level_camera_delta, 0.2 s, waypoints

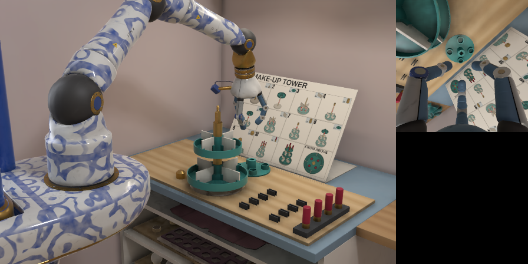R 149 448 1495, 9 98 17, 49 -19 85, 44, tips 0 -30 146, 26 15 147, -26 15 146. Camera 626, 0 31 95, 100 0 0

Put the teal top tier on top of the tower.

R513554515502499499501t500500500i500500500m500500500
